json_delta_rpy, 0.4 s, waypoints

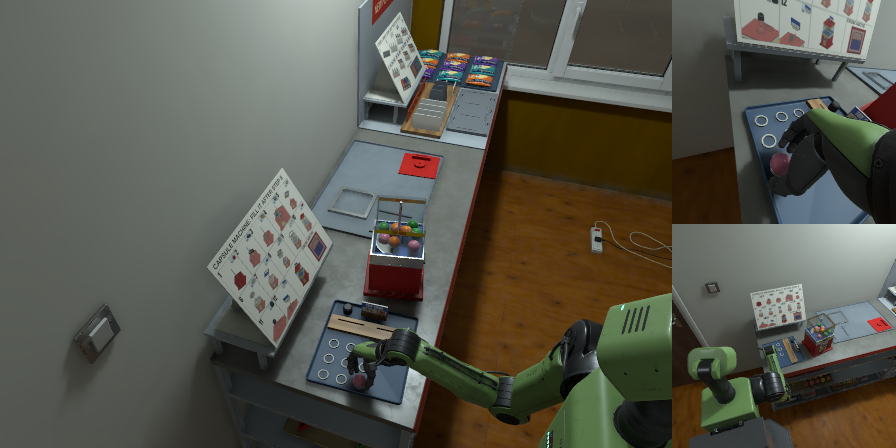R 523 -217 47, 7 29 -96, 76 -64 -13, 46, tips 15 16 125, 24 78 126, 6 77 126, -10 40 66. Base. Camera 335 426 1210, 26 -69 -67, -94 -34 -2

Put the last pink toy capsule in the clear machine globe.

{"arm": {"position": {"x": 0.0, "y": -0.7, "z": -18.4}, "rotation": {"roll": -0.6, "pitch": 0.2, "yaw": -0.3}, "thumb": {"thumb_x": 0.1, "thumb_y": 0.2, "thumb_z": 0.0}, "index": {"index_x": 0.9, "index_y": 0.1, "index_z": 0.0}, "middle": {"middle_x": -0.1, "middle_y": -0.5, "middle_z": -0.1}, "ring": {"ring_x": 0.0, "ring_y": -0.1, "ring_z": -1.1}}}
